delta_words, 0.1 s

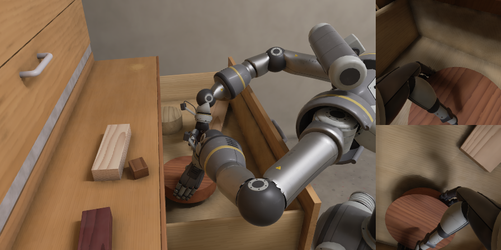R -15 693 930, -33 35 -88, 14 94 32, 81, tips 13 -11 103, 19 94 102, 5 100 103, -10 94 101, -24 88 86. L -47 710 791, -21 80 56, 50 -41 76, 81, tips 13 10 103, 17 -91 103, 3 -92 105, -11 -90 102, -24 -88 86. Camera 796, -3 53 85, 100 5 0

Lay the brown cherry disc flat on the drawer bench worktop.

R left 2 up 19 near 17 tipnear 3 tipleft 1 close 1t500501501i498486505m500468504r499490503l500500500 L right 5 up 15 away 12 tipaway 2 cw 1 close 7t500500500i501521505m501520502r501512503
